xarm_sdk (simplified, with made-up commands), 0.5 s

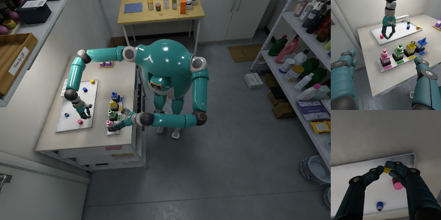R 459 -467 902, 6 2 -100, 94 34 6, 5, tips 0 -12 146, 12 7 146, -12 13 147. L 479 -147 1064, 0 -88 -47, -100 4 -7, 126, tips 0 75 145, 12 -74 147, -12 -74 147. Base. Camera 793 305 1874, -48 -21 -85, -32 95 -5
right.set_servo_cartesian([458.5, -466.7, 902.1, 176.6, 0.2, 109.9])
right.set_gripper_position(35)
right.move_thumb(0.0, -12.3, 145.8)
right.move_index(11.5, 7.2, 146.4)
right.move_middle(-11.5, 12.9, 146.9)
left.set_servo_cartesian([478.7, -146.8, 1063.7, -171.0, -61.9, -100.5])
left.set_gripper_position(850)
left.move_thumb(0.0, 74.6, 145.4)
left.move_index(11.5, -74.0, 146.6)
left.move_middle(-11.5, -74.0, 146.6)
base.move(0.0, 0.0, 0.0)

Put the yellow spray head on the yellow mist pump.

right.set_servo_cartesian([394.7, -440.1, 944.1, 178.8, 1.0, 161.3])
right.set_gripper_position(0)
right.move_thumb(0.0, -8.3, 143.8)
right.move_index(11.5, 5.4, 145.6)
right.move_middle(-11.5, 9.1, 145.7)
left.set_servo_cartesian([478.7, -146.8, 1063.5, -171.0, -61.9, -100.4])
left.move_thumb(0.0, 73.8, 146.0)
base.move(0.0, 0.1, 0.0)
